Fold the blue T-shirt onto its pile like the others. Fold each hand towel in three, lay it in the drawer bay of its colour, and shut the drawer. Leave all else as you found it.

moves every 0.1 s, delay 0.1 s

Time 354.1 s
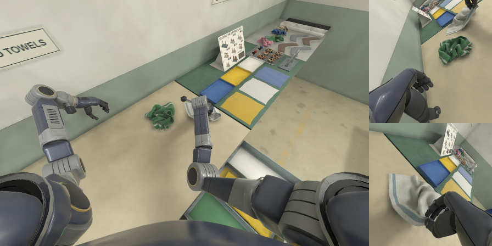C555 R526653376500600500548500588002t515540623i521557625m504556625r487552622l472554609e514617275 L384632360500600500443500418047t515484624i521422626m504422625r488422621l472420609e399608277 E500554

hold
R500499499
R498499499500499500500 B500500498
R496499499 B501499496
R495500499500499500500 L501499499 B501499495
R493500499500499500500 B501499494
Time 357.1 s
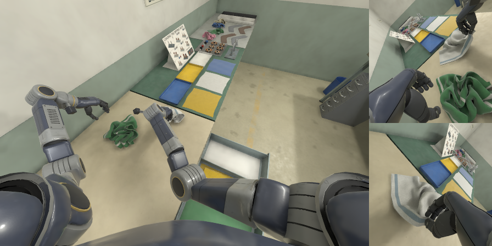C555 R464654364500600500514500599002t515540623i521557625m504556625r487552622l472553609e501609270 L384632360500600500443500418047t515484624i521422626m504422625r488422621l472420609e399608277 E500554

R475499488500495500500 B505495478
R477499488500496500500 B505496479
R479499488500496500500 B504496480
R479499488500496500500 B504496481
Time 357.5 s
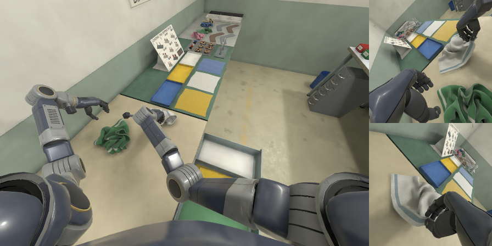C555 R453654359500600500508500600002t515540623i521557625m504556625r487552622l472553609e498606269 L384632360500600500443500418047t515484624i521422626m504422625r488422621l472420609e399608277 E500554

R480499488500496500500 B504497482
R482499489500496501500 B504497482
R483499490500497501500 B503497483
R485499490500497500500 B503497485
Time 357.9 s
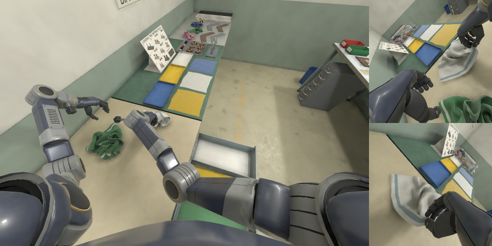C555 R444653355500600500502500600002t515540623i521557625m504556625r487552622l472553609e496604269 L384632360500600500443500418047t515484624i521422626m504422625r488422621l472420609e400608278 E500554

R487499490500497500500 B503497487
R488499491 B503498488
R490499492500498500500 B503498489
R491499493500498500500 B502498491
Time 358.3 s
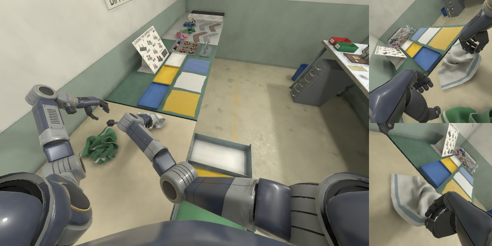C555 R437654351500600499498501600002t515540623i521557625m504556625r487552622l472553609e494602269 L384632360500600500443500418047t515484624i521422626m504422625r488422621l472420609e400608277 E500554

R493499494500498501500 B501498492
R495498494 B501499493
R497499495501499500500 B501499495
R498499497
